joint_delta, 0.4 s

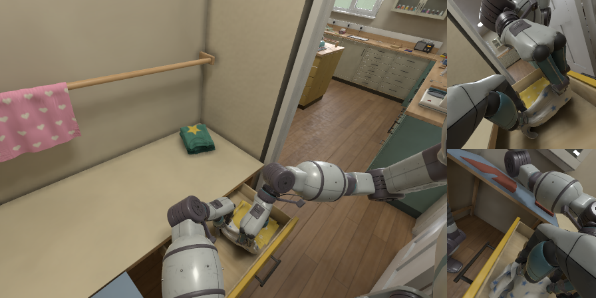R joints 17 35 -43 121 54 -71 -37, 366 -13 810, 0 0 -100, 5 100 0, 0, tips 19 44 153, 30 61 154, 9 62 155. L joints 22 25 -35 101 73 -69 -62, 483 -17 792, -1 -25 -97, 4 97 -25, 0, tips 23 -47 154, 31 -66 156, 6 -60 154. Torso joints 563. Base. Camera 226 414 1526, 46 -64 -61, -75 -65 12

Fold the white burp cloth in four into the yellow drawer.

R505487492496489497507500t508539483i498475487m497488493 L501510501504498494504500t503459481i498527487m501511494 B500500500
